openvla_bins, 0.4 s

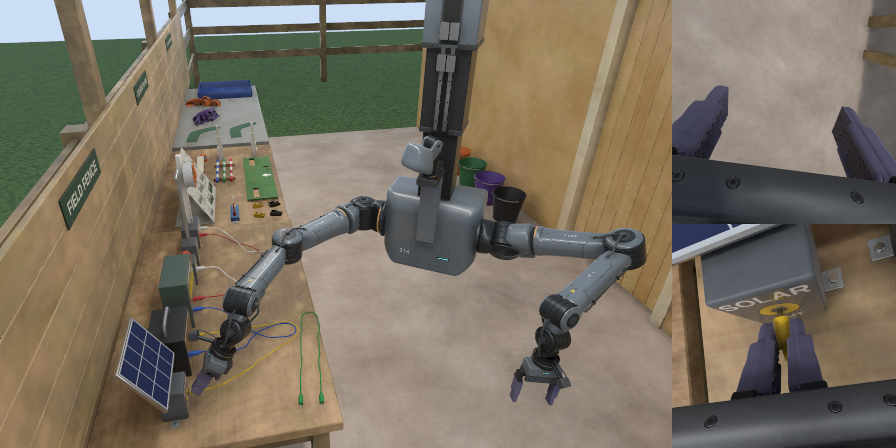R -389 460 1328, -55 82 15, -20 -30 93, 13. L 560 495 1351, -11 91 40, -99 -10 -4, 94. Base. Camera 1127, 0 -87 -50

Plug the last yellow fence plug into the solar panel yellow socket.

113 126 127 127 128 133 1 132 127 129 128 128 127 255 128 128 128
